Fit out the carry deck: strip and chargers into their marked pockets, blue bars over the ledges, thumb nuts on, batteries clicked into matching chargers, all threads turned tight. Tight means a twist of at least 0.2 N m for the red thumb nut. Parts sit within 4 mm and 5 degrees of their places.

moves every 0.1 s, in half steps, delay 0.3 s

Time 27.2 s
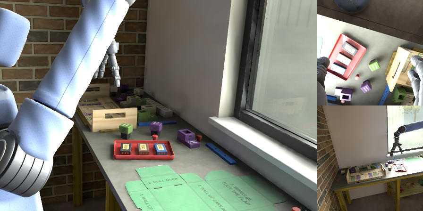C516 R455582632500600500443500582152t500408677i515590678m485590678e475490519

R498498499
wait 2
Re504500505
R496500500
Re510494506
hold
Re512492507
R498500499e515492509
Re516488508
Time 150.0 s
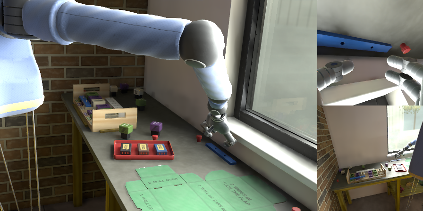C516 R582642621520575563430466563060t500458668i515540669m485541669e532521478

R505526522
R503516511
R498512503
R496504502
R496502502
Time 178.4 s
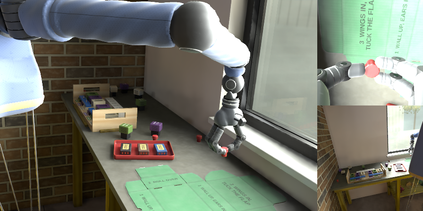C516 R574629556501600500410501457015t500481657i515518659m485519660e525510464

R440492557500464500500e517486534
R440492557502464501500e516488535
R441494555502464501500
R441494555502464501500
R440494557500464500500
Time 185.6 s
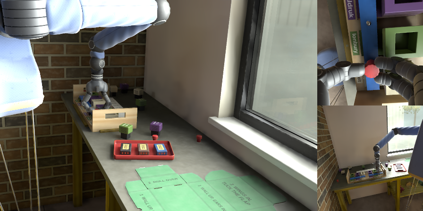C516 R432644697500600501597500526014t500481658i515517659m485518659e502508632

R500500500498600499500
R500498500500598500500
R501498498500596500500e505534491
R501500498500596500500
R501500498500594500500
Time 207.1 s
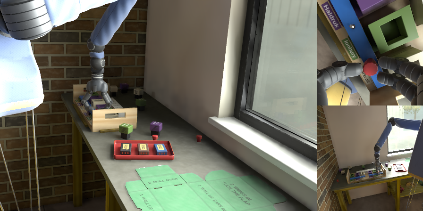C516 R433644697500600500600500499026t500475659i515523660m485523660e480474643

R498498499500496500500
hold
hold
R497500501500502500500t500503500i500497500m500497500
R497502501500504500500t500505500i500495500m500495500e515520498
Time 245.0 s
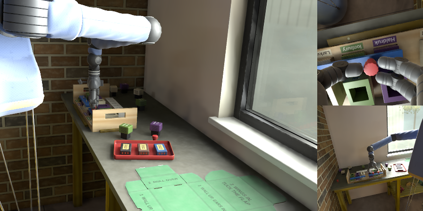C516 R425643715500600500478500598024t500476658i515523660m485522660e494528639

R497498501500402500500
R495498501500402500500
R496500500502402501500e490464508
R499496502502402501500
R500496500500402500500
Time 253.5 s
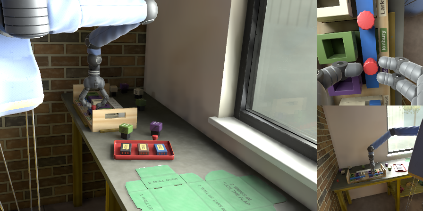C516 R426643716500600500405500468026t500475658i515524660m485523660e489507644

R496496500500402500500e473456514
R496498500502400501500
R497498501502398501500
R497498498501396498500e466456514
R497498498501396498500
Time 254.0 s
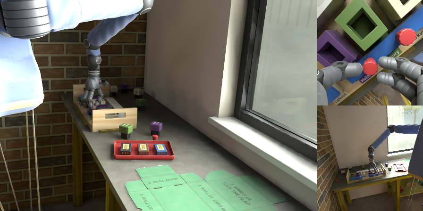C516 R425643716500600500469500405026t500475658i515524660m485523660e483497647

R498496499500398500500e461456514
R497498498500398500500
R497498498502396501500
R499498497502396501500e458460512
R501496498500398500500
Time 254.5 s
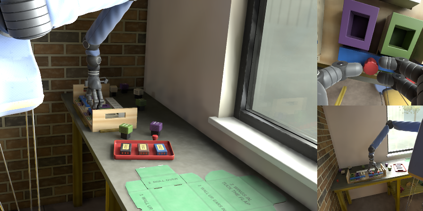C516 R425643716501600500563500422026t500475658i515524660m485523660e474484650

R498498499500398500500
R498498499500396500500
R499498497500394500500e442468514
R499498497500422500500
R498496499500466500500
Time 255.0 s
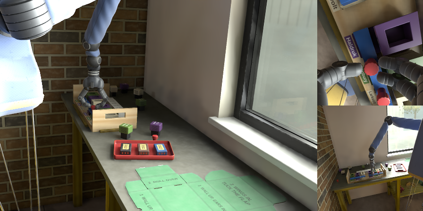C516 R425644716500600500600500501026t500475658i515524660m485523660e461472654

hold
hold
R499498497
hold
hold
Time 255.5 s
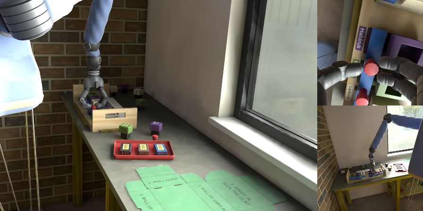C516 R425643716500600500584500554026t500475658i515524660m485523660e452467656

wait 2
R498500499t500506500i500495499m500495500
R498502499500502500500e523520497
R498502499500508500500i500495500e534526495
R500500500500520500500t500501499i500498499m500499499e536526494
R498500499500552500500t500507496i500494497m500494497
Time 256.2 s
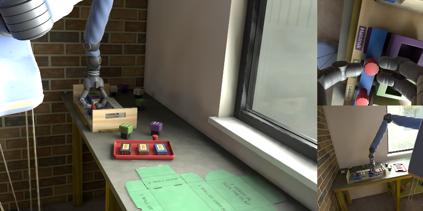C516 R425643716500600500584500554026t500475658i515524660m485523660e452467656

R497500501500582500500t500514492i500489494m500489494e576560483
R498498499500596500500t500515491i500488493
R500498500500602500500t500515492i500487494m500489495
R498498499500604500500t500514492
R498498499500604500500t500513493i500488495m500490496
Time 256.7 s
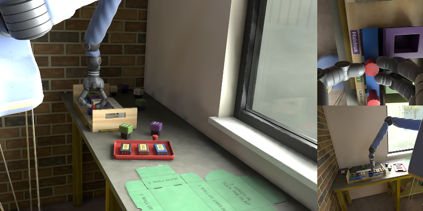C516 R425644716500600500598500518017t500480658i515520660m485518659e465475653

R500498500499602502500m500491496
R500498500499602502500t500512494i500489495
R501498498500604500500t500511494i500490495m500492496
R501498498500602500500t500510495i500491496m500493497e532550486
R499498497500602500500m500494497
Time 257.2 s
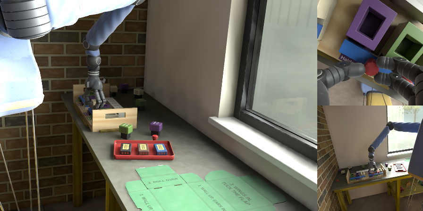C516 R425644716500600500570500428016t500480658i515519660m485518659e478490649

R499498497500604500500t500509495i500492496
R499498497500600500500t500509496e524546487
R499498497501590498500
R500498496501586498500m500495497e511526493
R500498496500588500500i500493496
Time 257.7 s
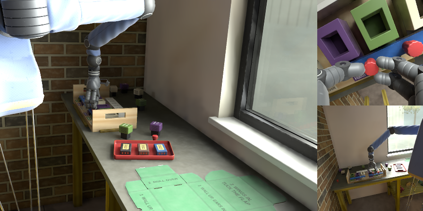C516 R425644716500600499478499402016t500480658i515519660m485518660e487504645

R499500495500592500500e515536490
R499498495500596500500
R498498496500598500500
R498498496500598500500e510542492
R496498495501598498500
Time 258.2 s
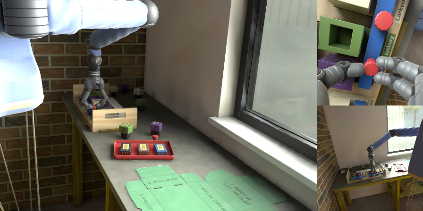C516 R426644716500600499416500446016t500480658i515519660m485518660e490512643

R496500495499598497500i500491496m500493497
R495500497498598499500
R495500497500598500500e503538495
R495500497500598500500
R495500497498598499500
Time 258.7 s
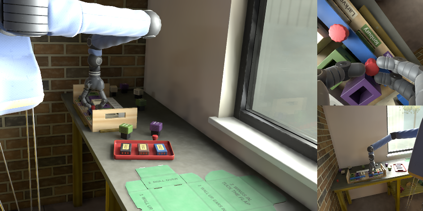C516 R426644716500600500407500537016t500480658i515520660m485519660e494523640

R495500497498596499500
R496500500498594499500e497528498
R496500500498574499500
R496500500500538500500
hold
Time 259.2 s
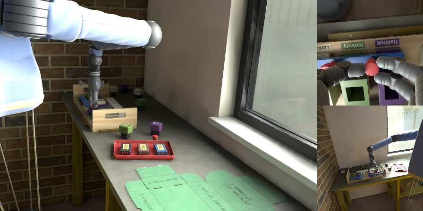C516 R426644715500600500484500599016t500480658i515520660m485519660e495534637

hold
R497496501t500506497i500493497m500495498e497488505
R498492499498496499500t500502499i500497499m500498499e499472506
R497492501498490499500t500499500i500501500m500501500e498468508
R497494501500480500500t500498500i500502500m500502500e499470506
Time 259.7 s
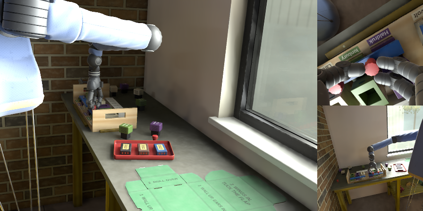C516 R425644715500600501519500598016t500480658i515520660m485518660e495536636

R497494501500448500500t500497500i500504500m500504500
R497494501500418500500
R497498501500404500500t500498499e496466507
R499498502500402500500
R497498501500404500500t500499500i500500499m500501500
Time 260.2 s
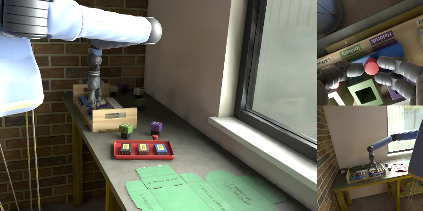C516 R425643715500600500499500600021t500478659i515522661m485520660e495528638

R497496501500404500500e489462510
R497498501500404500500
R497498501502404501500
R497500501502402501500e488464509
R499496502501402498500
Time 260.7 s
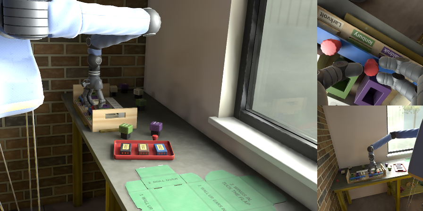C516 R426644715500600500425500566025t500476658i515524660m485523660e493518641

R497496501500408500500e488474509
R496496500500414500500
R496498500500416500500
R496498500500410500500
R496498500502402501500
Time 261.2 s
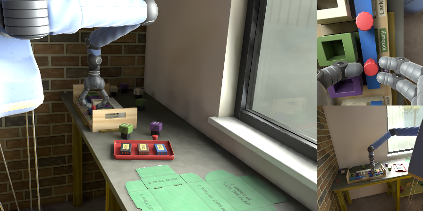C516 R426643716501600500402500479026t500475659i515524660m485523660e489508643

R496498500502400501500
R496498500500400500500e470456515
R497498501500398500500
R497498501503398499500
R497498498502398501500e467456513
